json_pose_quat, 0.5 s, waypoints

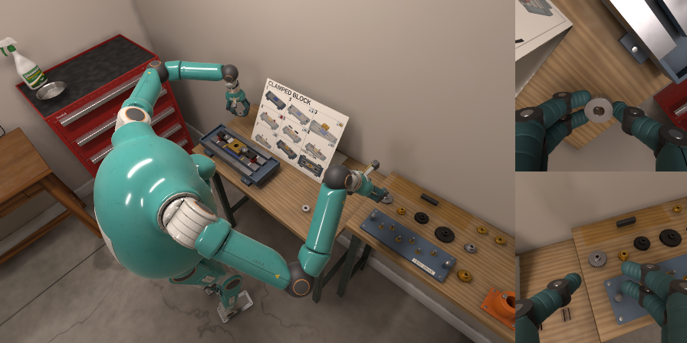R 564 -391 229, 69 -6 -72, -9 -100 0, 41, tips 0 -30 145, 12 29 146, -12 29 147. L 494 344 100, 7 6 -100, -79 61 -1, 21, tips 0 19 145, 12 -19 146, -12 -19 146. Base. Camera 5 -710 1066, 28 56 -78, 82 -56 -11
{"right": {"position": [0.564, -0.391, 0.229], "rotation": [0.015, 0.926, -0.043, 0.375], "gripper": 0.041, "thumb": [0.000, -0.030, 0.145], "index": [0.012, 0.029, 0.146], "middle": [-0.012, 0.029, 0.147]}, "left": {"position": [0.494, 0.344, 0.100], "rotation": [0.043, -0.441, 0.896, 0.013], "gripper": 0.021, "thumb": [0.000, 0.019, 0.145], "index": [0.012, -0.019, 0.146], "middle": [-0.012, -0.019, 0.146]}, "base": [0.000, 0.000, 0.000]}

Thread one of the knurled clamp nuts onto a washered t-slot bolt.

{"right": {"position": [0.563, -0.391, 0.230], "rotation": [0.015, 0.926, -0.044, 0.376], "gripper": 0.042, "thumb": [0.000, -0.031, 0.145]}, "left": {"position": [0.403, 0.277, 0.158], "rotation": [0.042, -0.534, 0.844, 0.016], "gripper": 0.006, "thumb": [0.000, 0.004, 0.140], "index": [0.012, -0.007, 0.142], "middle": [-0.012, -0.007, 0.142]}}
